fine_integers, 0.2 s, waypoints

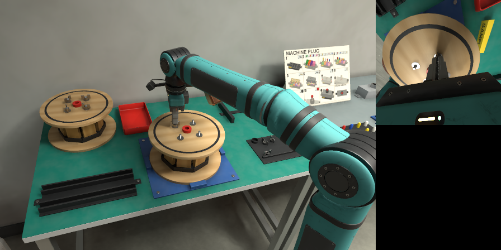R 662 15 171, 0 0 -100, 87 -50 1, 3. Camera 38 474 728, 61 -51 -60, -61 -79 5
66250,1456,17080,27134,15756,55,335

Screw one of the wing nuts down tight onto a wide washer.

66208,1446,17064,27263,15551,30,1343
